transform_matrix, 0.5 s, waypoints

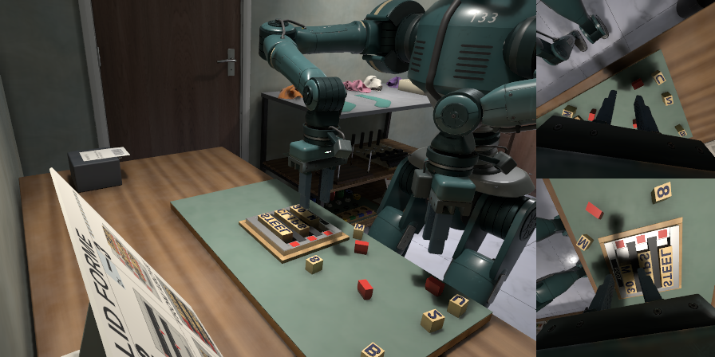R 424 -18 94, 0 0 -100, 100 3 0, 42. L 357 208 104, 0 1 -100, 65 76 1, 32. Base. Camera 868 521 423, -48 -79 -39, -86 51 4
right matrix: -0.033 0.999 -0.001 0.424 0.999 0.033 0.004 -0.018 0.004 -0.001 -1.000 0.094; gripper: 0.042
left matrix: -0.763 0.646 -0.003 0.357 0.646 0.763 0.012 0.208 0.010 0.007 -1.000 0.104; gripper: 0.032
base: 0.000 0.000 0.000

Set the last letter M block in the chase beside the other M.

right matrix: -0.033 0.999 -0.003 0.417 0.999 0.033 0.003 -0.101 0.003 -0.003 -1.000 0.143; gripper: 0.050
left matrix: -0.718 0.696 -0.003 0.358 0.696 0.718 0.011 0.155 0.010 0.006 -1.000 0.096
